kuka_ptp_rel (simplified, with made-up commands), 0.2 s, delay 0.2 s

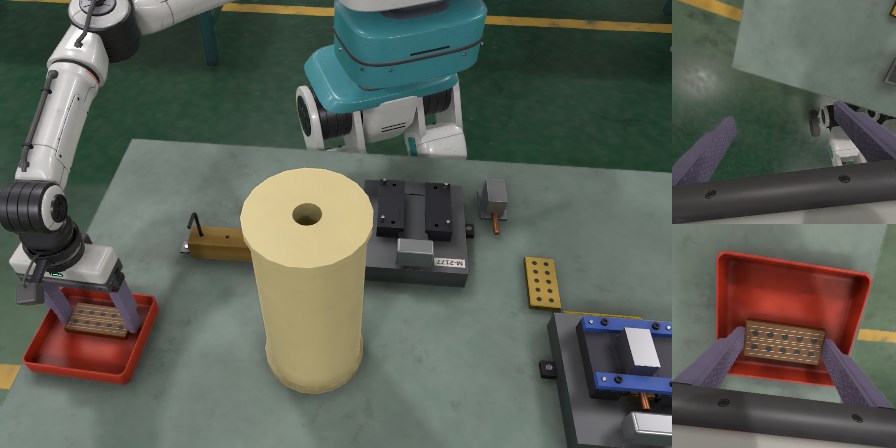R joints 77 78 -93 56 96 -76 6, 394 -672 22, 0 0 -100, -48 -88 0, 100. L joints -20 124 33 103 123 -91 29, 398 362 294, 0 0 -100, 0 -100 0, 128. Torso joints 288. Base. Camera 952 -484 790, -61 22 -76, 34 94 0

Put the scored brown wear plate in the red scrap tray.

R: PTP_REL {A1 -0.36, A2 -0.17, A3 0.01, A4 -0.46, A5 0.46, A6 0.34, A7 -0.39}
R: GRIP(109.6)
L: PTP_REL {A1 -0.06, A2 0.10, A3 0.04, A4 -0.03, A5 0.05, A6 0.02, A7 0.03}
